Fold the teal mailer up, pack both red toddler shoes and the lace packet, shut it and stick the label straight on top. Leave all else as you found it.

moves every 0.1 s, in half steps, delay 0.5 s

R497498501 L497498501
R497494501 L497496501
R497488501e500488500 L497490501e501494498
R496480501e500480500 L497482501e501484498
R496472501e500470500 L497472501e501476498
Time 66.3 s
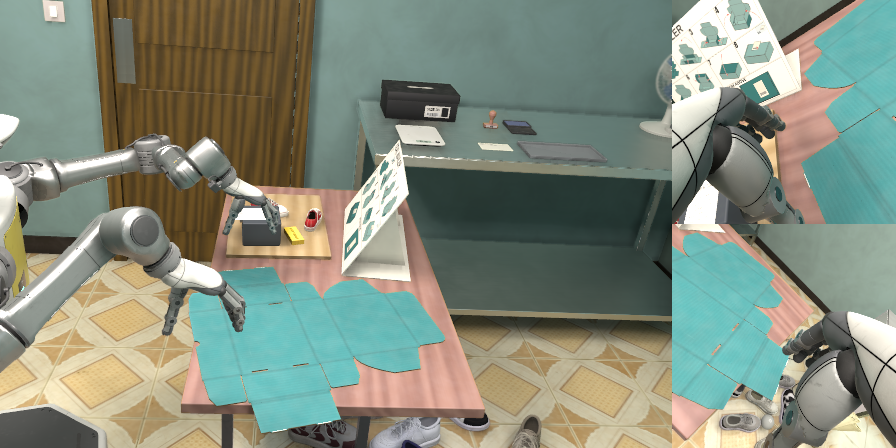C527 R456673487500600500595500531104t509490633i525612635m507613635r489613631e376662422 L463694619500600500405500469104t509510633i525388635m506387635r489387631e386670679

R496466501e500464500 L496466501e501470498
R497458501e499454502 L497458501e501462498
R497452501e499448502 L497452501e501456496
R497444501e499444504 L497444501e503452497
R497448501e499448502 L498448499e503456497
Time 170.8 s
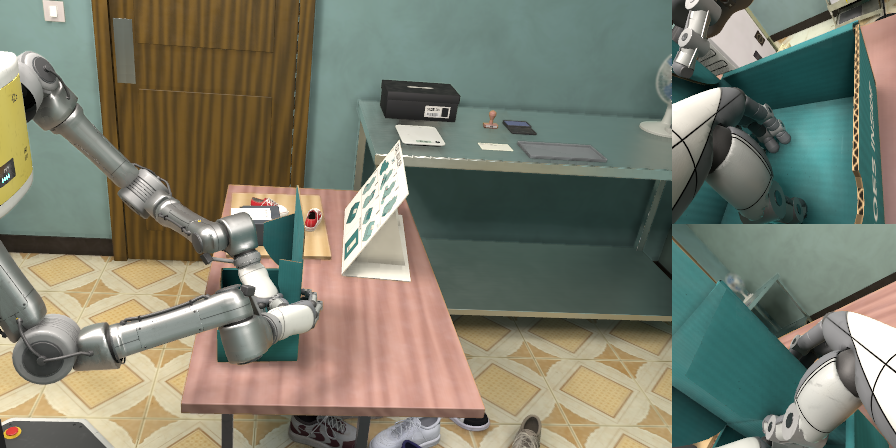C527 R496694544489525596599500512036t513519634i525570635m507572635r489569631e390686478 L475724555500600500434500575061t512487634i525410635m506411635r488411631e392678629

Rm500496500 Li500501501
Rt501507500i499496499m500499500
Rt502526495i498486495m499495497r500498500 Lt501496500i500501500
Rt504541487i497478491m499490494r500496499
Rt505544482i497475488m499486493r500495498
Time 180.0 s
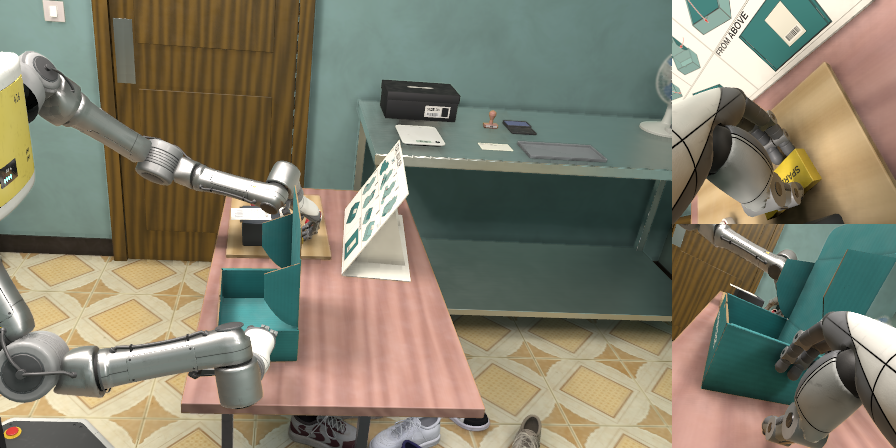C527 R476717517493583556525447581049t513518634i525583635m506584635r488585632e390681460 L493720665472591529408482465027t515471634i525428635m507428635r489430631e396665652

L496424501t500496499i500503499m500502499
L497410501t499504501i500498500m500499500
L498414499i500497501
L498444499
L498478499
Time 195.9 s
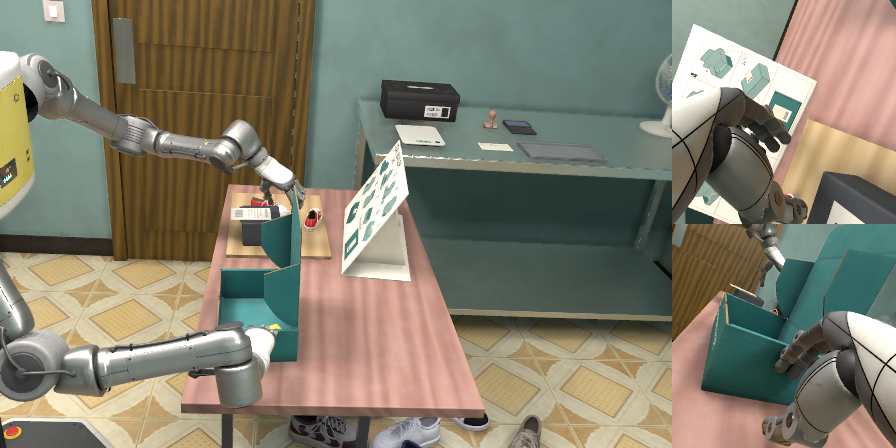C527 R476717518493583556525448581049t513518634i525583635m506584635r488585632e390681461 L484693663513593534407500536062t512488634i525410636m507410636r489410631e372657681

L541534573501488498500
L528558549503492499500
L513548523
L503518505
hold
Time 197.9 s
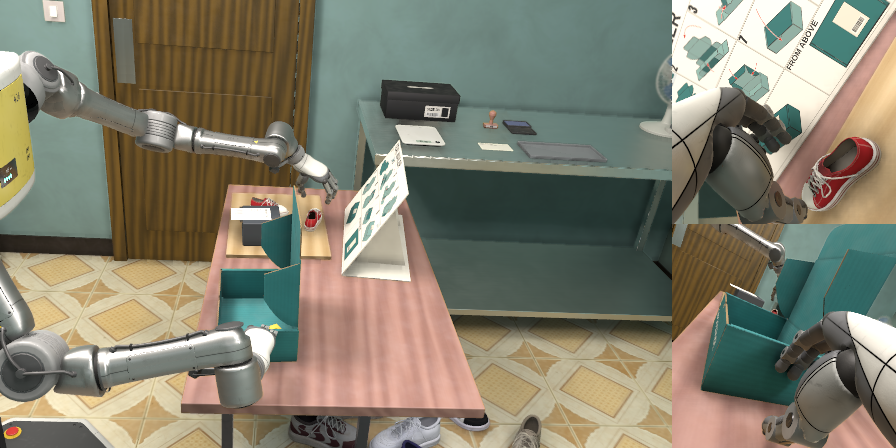C527 R475717518493583556525448581049t513518634i525583635m506584635r488585632e390681460 L504706698506593537401500515062t512488634i525410636m507410636r489410631e390653672

hold
L496500499
Lt501496500i500502500m500502500r500502500
Lt501493500i500505500m500506500r500505500
Lt502490500i500509500m500509500r500508500
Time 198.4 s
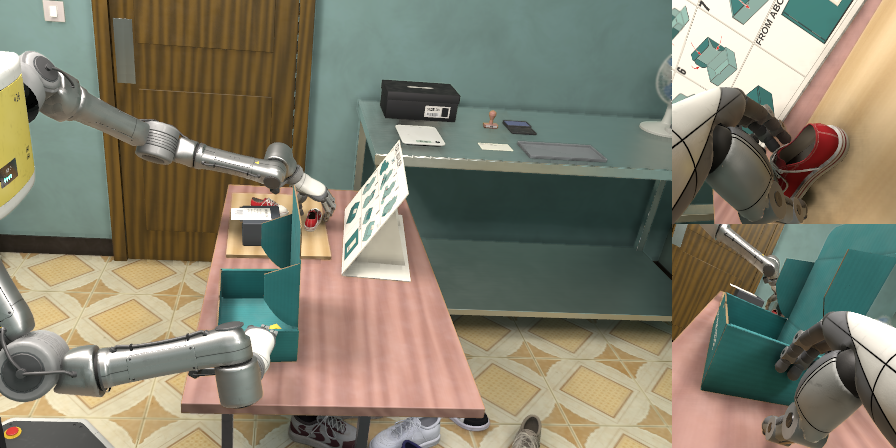C527 R476717518493583556525448581049t513518634i525583635m506584635r488585632e390681460 L504721698504593537401500512062t512488634i525410636m507410636r489410631e392657666

Lt502489501i500512500m500510500r500510500
Lt502490501i500512500m500510500r500511500
Lt502491500i500512499m500511499r500511500
Lt500501499i501512499m500506499
Lt500495499i500501500m500502499r500501500
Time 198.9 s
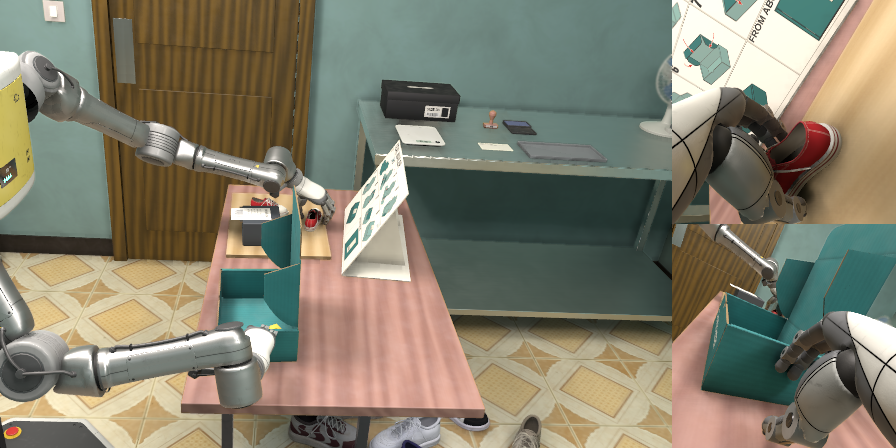C527 R476717517493583556525447581049t513518634i525583635m506584635r488585632e390681460 L504721698505593537401500512052t513482634i524412636m507416636r489415631e392657666

Lt501485496i500501499m499503498r500502499
Lt502476494i499505498m499504498r500502499
L496498499t502477494i499508498m500507498
L498486499t502480494i499510498m500508498
L498472499t501484496i500509499
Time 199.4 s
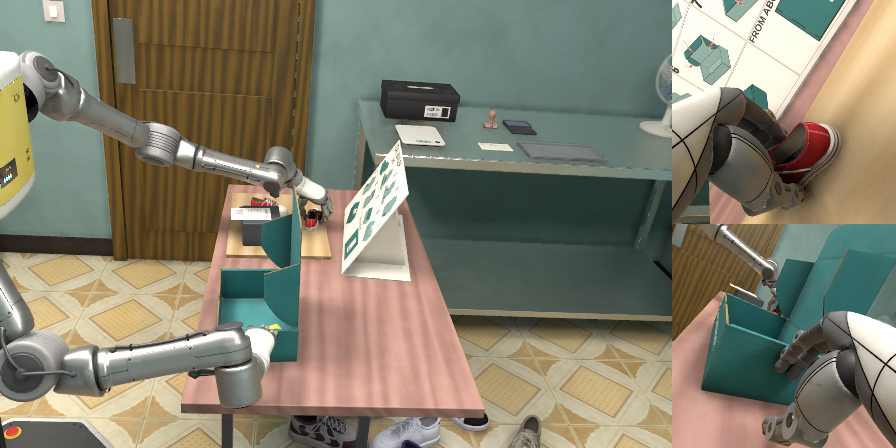C527 R475717517493583556525447581049t513518634i525583635m506584635r488585632e390681460 L504721698505593537401500512034t514476635i525426636m507426636r489427632e392657666

L498444499t500488497i500506499m500507498
L496420499t500488497
L496406499t500486496i499506498
L496412499t500486496
L499444497t500484496i499507499m500507498r500503499
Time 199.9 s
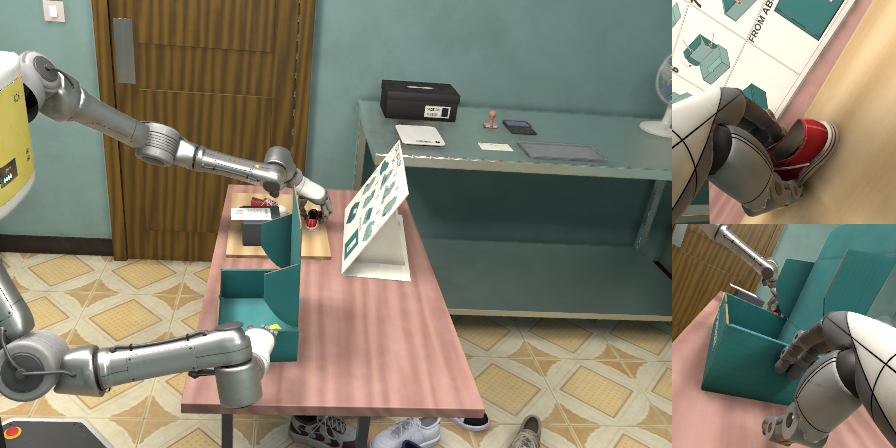C527 R476717518493583556525448581049t513518634i525583635m506584635r488585632e390681461 L504720698504593537401500512030t515470634i524425635m507424636r489426631e392657667

Lt501481494i500508498
Lt501480494i500509498m500508497
Lt501480494i499510497m499509497r500503499
Lt501480494
Lt501480494
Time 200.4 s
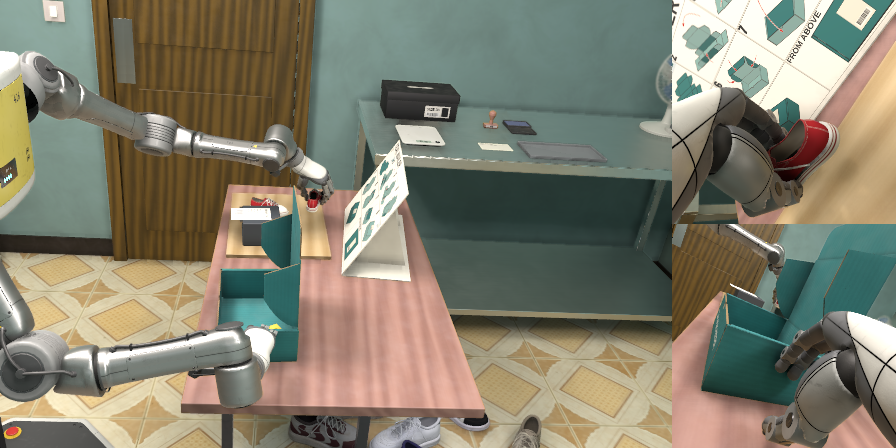C527 R475717518493583556525447581049t513518634i525583635m506584635r488585632e390681460 L503701698505593537401500512030t515471634i524425635m507425635r489426631e389652673

L496494501t500480494i500509498e506492502
Lt500480494
Lt500480494
Lt500480494i499509498
Lt500480494
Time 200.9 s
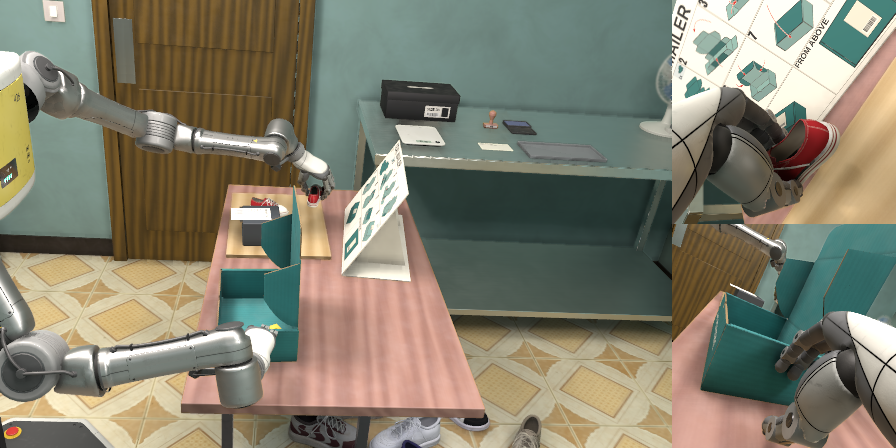C527 R475717518493583556525448581049t513518634i525583635m506584635r488585632e390681460 L504700698504593537401500512029t515470634i524426635m506426635r489427631e389652673

Lt500480494
L490482486500506500500t500480495
L478458465500518500500t500480495
L464452442500524500500t500480494
L450470421500522500500t500479494i499510498
L445490406500518500500t499479494m500509498
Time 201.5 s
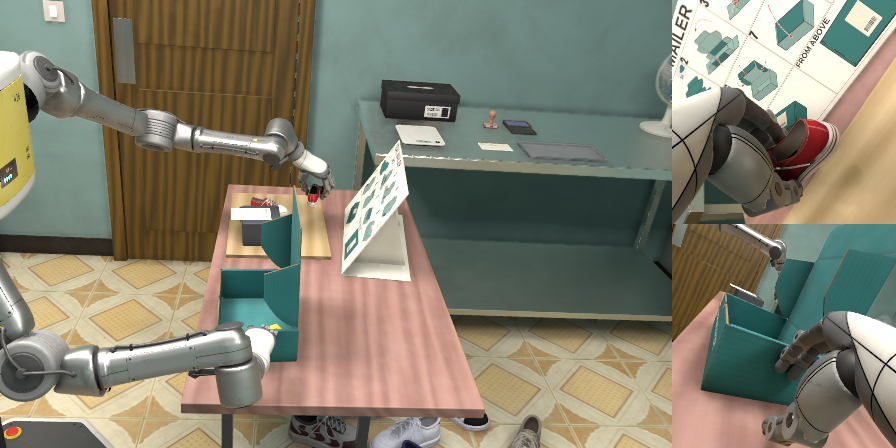C527 R476717518493583556525448581049t513518634i525583635m506584635r488585632e390681460 L503700698504593537401500512029t515470634i524426635m506426635r489427631e389651674

L443498399499516502500t499479494
L445498400499514502500t499479493
L443498399497514501500t499479494m500509497
L442498401497514501500t499479494
L442498401499514502500t499480494
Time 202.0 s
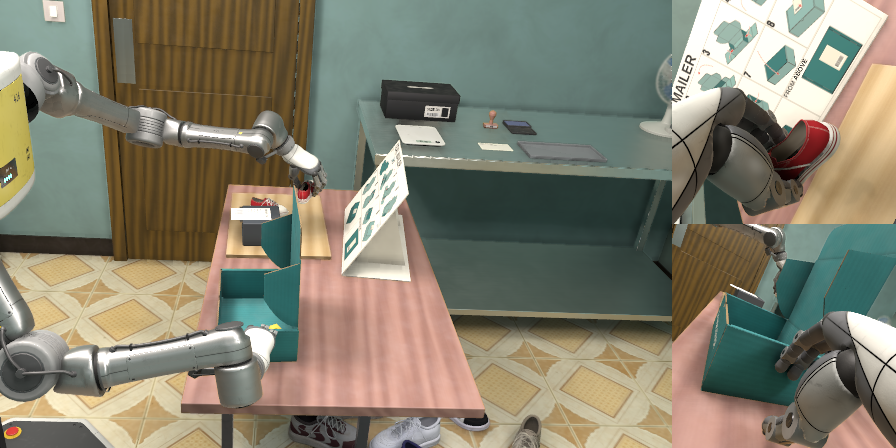C527 R475717518493583556525447581049t513518634i525583635m506584635r488585632e390681460 L493693680512592536404500529028t515470634i524426635m506426636r489427631e378652681

L443498399500514500500t499480494
L443498399500514500500t499479494
L443498399499514502500t498479494
L443498399499514502500t498480494
L445498400499514502500t498479494
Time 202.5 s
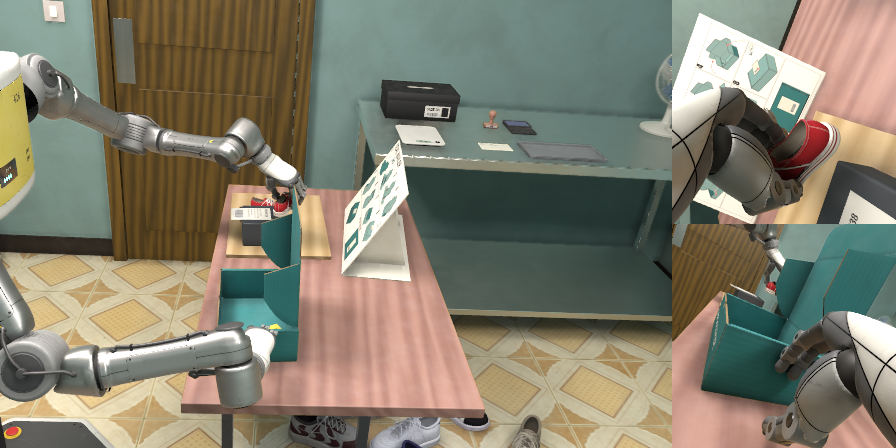C527 R475717518493583556525447581049t513518634i525583635m506584635r488585632e390681461 L481692658515593535408500540028t515470634i524426635m506426636r489427631e369658681

L444498402499514502500t498479494
L444498402497514501500t498479494
L444498402497514501500t498479494
L444498402500514500500t498480494
L444498402500516500500t498480494
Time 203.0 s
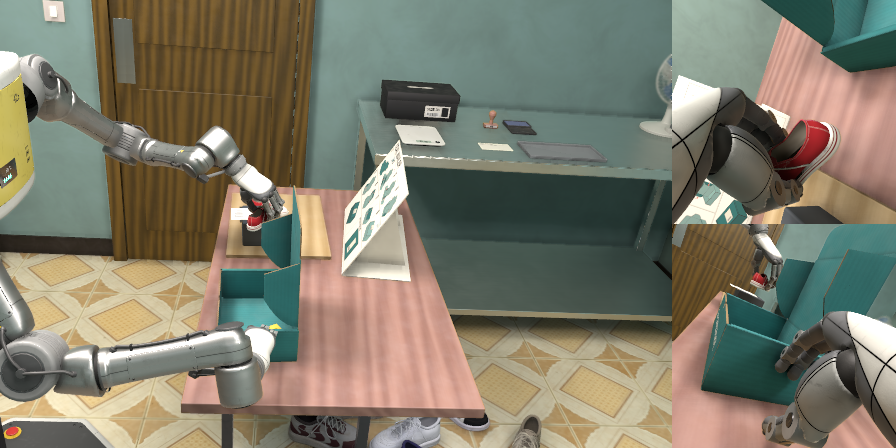C527 R475717518493583556525447581049t513518634i525583635m506584635r488585632e390681461 L467692632520592533414500551028t515470634i524426635m506426636r489427631e366665677

L455498399500520500500t498479494
L475500395499526502500t498479494
L498500398499532502500t497480494
L519500405499536502500t497482494i500508498
L531502411498538499500t497480494i500510498
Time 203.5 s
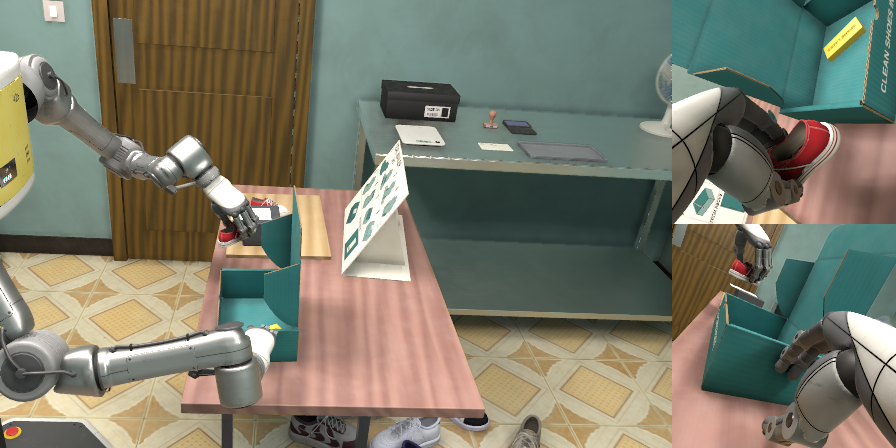C527 R475717517493583556525447581049t513518634i525583635m506584635r488585632e390681461 L453692607524593530421500561028t515470634i524426635m506426636r489427631e366673669

L539502414498540499500t497479494
L547508421498536499500t497479494m500510497
L563518430498532499500t497479493i499510497
L574536448498524499500t497479493
L579556471t497479493
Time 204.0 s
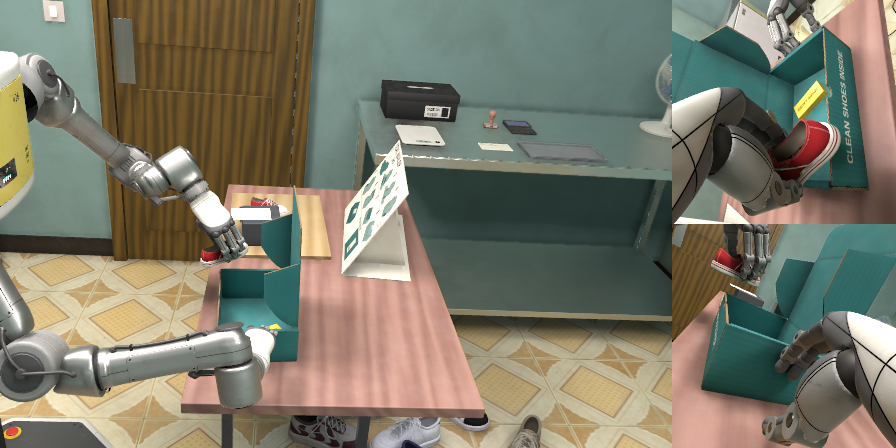C527 R476717517493583556525447581049t513518634i525583635m506584635r488585632e390681461 L454693581530593523441499581028t515470634i525426635m506426636r489427631e379674659

L566576490t497478494
L544592502498500499500t497478494
L522590503t497478494
L509572499t497478493
L503548490t497478493
